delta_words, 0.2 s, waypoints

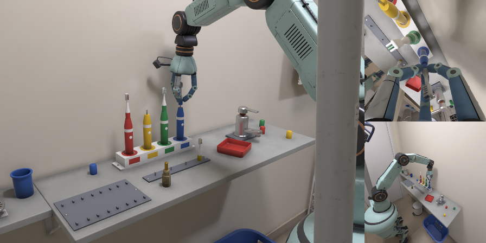R -2 272 1084, -7 100 5, 37 -2 93, 10, tips 0 -13 145, 11 6 145, -12 6 145. Base. Camera 466, 0 31 95, 100 -1 0

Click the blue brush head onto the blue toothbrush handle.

R down 12 tipaway 1 close 10t500505497i493496496m507496496 B500500500
